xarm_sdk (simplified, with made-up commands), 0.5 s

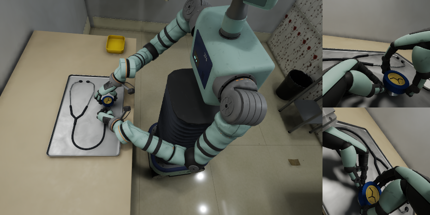R 469 -22 839, 0 0 -100, 99 15 0, 49, tips 13 8 104, 18 70 106, 3 70 106. L 474 12 821, -9 -83 -55, -99 10 0, 0, tips 12 -35 105, 14 -46 106, 5 -37 55. Base. Camera 396 479 1561, -20 -51 -83, -98 16 13
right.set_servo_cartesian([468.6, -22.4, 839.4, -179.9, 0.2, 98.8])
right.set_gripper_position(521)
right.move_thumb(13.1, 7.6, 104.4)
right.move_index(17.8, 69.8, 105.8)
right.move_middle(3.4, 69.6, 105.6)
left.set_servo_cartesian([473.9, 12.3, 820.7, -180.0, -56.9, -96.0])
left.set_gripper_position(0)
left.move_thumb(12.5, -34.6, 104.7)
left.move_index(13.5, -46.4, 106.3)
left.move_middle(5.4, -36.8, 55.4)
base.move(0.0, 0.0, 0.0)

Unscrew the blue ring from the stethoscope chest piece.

right.set_servo_cartesian([468.0, -24.1, 838.4, -179.9, 0.1, 156.3])
right.set_gripper_position(311)
right.move_thumb(16.6, 52.4, 89.1)
right.move_index(17.0, 42.5, 99.2)
right.move_middle(3.9, 50.9, 100.2)
left.set_servo_cartesian([473.8, 11.9, 821.1, -180.0, -56.9, -96.4])
left.move_thumb(19.6, -76.2, 75.7)
left.move_index(24.3, -4.0, 74.5)
left.move_middle(5.5, -37.4, 53.1)
